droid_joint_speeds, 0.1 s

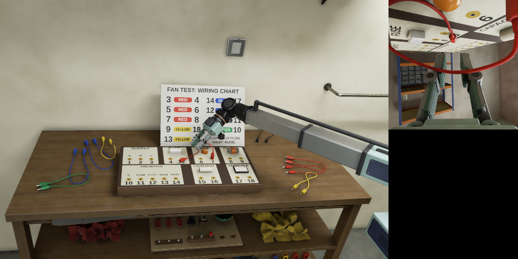R joints -39 87 205 236 54 -82 92, 657 720 110, -42 70 -59, -86 -51 0, 20. Torso joints 647. Base. Camera -572 987 884, 86 -18 -49, -15 -98 9

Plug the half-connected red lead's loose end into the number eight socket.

[-0.12, -0.09, 0.025, 0.024, 0.01, 0.04, -0.09, 0.79, 0.000, 0.000, 0.000, 0.00]
